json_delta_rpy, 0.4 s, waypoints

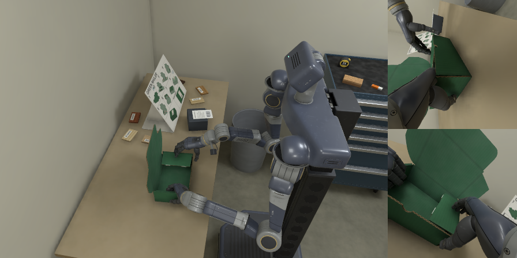R 469 -95 79, 27 1 -96, 96 5 27, 87, tips 15 -4 124, 21 98 125, 5 98 125, -12 98 122, -28 98 105. L 505 127 23, 62 -2 -79, -4 100 -5, 5, tips 11 -39 122, 21 -57 124, 4 -59 124, -12 -60 121, -28 -61 109. Base. Camera 349 957 1241, 6 -73 -68, -99 -10 2

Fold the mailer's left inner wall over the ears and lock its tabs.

{"right": {"position": {"x": -3.0, "y": -13.3, "z": 5.4}, "rotation": {"roll": 0.1, "pitch": 1.7, "yaw": 0.0}, "grip": 0.76, "thumb": {"thumb_x": 0.0, "thumb_y": 9.0, "thumb_z": 0.0}, "index": {"index_x": 0.0, "index_y": -9.0, "index_z": 0.0}, "middle": {"middle_x": -0.3, "middle_y": -12.1, "middle_z": 0.1}, "ring": {"ring_x": 0.0, "ring_y": -7.0, "ring_z": 0.0}, "little": {"little_x": 0.0, "little_y": -7.0, "little_z": 3.0}}, "left": {"position": {"x": 5.8, "y": -0.1, "z": -9.9}, "rotation": {"roll": 0.4, "pitch": 0.0, "yaw": -1.6}, "grip": 0.01, "thumb": {"thumb_x": 5.6, "thumb_y": -15.5, "thumb_z": -5.3}, "index": {"index_x": -0.2, "index_y": 7.4, "index_z": -2.6}, "middle": {"middle_x": 0.1, "middle_y": 1.8, "middle_z": -0.5}, "ring": {"ring_x": 0.4, "ring_y": 0.9, "ring_z": -0.4}, "little": {"little_x": 0.8, "little_y": 0.9, "little_z": -0.1}}, "base": {"forward": -0.1, "left": 0.0, "turn_left": 0.0}}
